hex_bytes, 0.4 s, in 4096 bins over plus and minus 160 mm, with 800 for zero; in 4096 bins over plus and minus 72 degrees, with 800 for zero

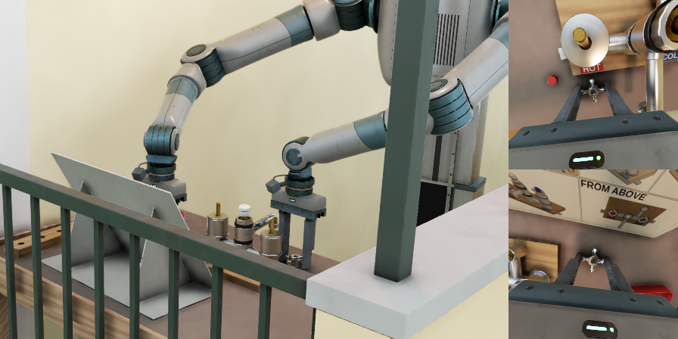R -201 684 1775, 0 100 0, -77 0 64, 56. L 126 684 1706, 0 100 0, -76 0 65, 56. Base. Camera 701, 1 26 96, 100 -4 0

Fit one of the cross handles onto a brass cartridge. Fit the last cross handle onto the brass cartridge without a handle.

7AF779507800800800A87848804518800800800A88800800800
